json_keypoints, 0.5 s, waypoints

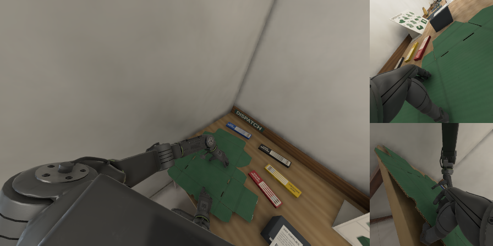R 271 0 16, 39 4 -92, 92 10 39, 29, tips 13 10 91, 13 68 91, 5 36 62, -8 34 56, -18 33 50. L 485 -32 13, -2 -3 -100, -2 100 -3, 81, tips 13 10 103, 18 -89 104, 4 -91 105, -11 -90 102, -24 -88 86. Base. Head 24 49. Camera 121 32 758, 60 26 -76, 40 -92 0
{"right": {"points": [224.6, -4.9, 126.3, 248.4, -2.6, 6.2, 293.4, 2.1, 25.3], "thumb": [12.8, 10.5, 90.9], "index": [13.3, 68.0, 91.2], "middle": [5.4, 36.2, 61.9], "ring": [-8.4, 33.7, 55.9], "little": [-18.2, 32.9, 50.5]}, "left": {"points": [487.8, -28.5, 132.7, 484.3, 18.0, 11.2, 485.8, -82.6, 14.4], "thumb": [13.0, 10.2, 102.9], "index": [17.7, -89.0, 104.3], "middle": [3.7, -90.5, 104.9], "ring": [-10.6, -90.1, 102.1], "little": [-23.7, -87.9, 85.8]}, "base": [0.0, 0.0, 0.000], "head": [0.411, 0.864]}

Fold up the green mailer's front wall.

{"right": {"points": [230.3, -7.4, 128.5, 253.8, -4.6, 8.4, 298.6, 0.1, 27.1], "thumb": [13.2, 10.7, 90.5], "index": [13.3, 68.1, 91.2], "middle": [5.4, 36.2, 62.2], "ring": [-8.4, 33.7, 56.0], "little": [-17.2, 32.9, 50.5]}, "left": {"points": [487.6, -28.9, 126.6, 482.3, 15.3, 6.0, 483.6, -77.0, 7.4], "thumb": [15.1, 7.0, 103.8], "middle": [3.4, -86.7, 106.7]}, "base": [-0.2, -0.1, 0.000]}
